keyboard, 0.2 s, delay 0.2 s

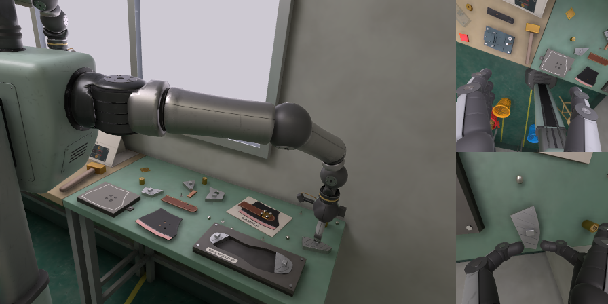R 356 645 804, 5 100 8, 45 -9 89, 25, tips 0 -22 129, 23 102 129, 0 20 131, -23 102 129. L -552 306 1068, 0 100 0, 98 0 -19, 126, tips 0 76 145, 23 -74 147, 0 -74 147, -23 -74 147. Base. Camera 701, 3 42 91, 100 -8 0

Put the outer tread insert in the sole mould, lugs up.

R> a1 f2 w1
